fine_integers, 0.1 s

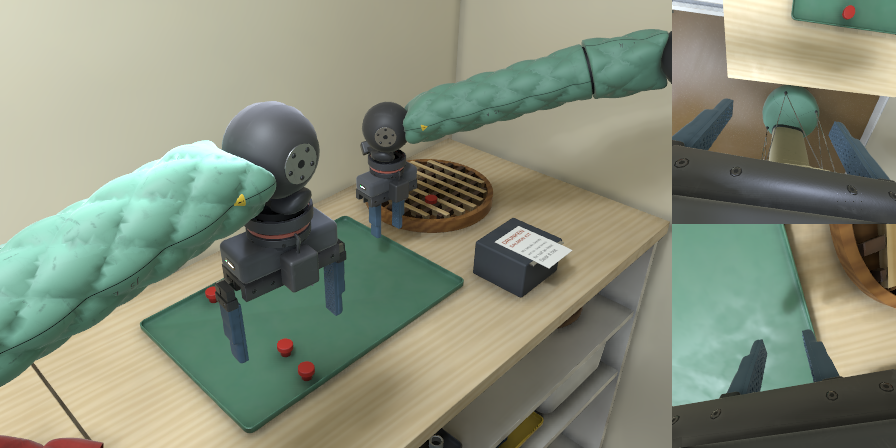R 852 -244 75, 0 0 -100, 0 -100 0, 42. L 507 182 297, 0 0 -100, 0 -100 0, 110. Camera 32 442 769, 69 -48 -54, -59 -81 -4
85225,-24413,7529,31381,-5,45,4197,50688,18172,29682,-31399,-18,43,11000

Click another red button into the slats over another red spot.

82970,-18020,7578,31370,-688,28,4197,50654,18176,29702,-31402,-19,20,11000
